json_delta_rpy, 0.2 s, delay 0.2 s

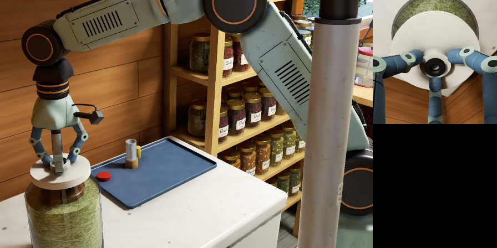R 456 332 1107, 1 0 -100, 0 100 0, 34, tips 0 -24 145, 22 13 145, -21 13 145. Base. Camera -279 697 1562, 64 -64 -42, -70 -72 3

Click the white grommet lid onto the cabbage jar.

{"arm": {"position": {"x": 1.4, "y": -2.9, "z": 24.9}, "grip": 0.28}}
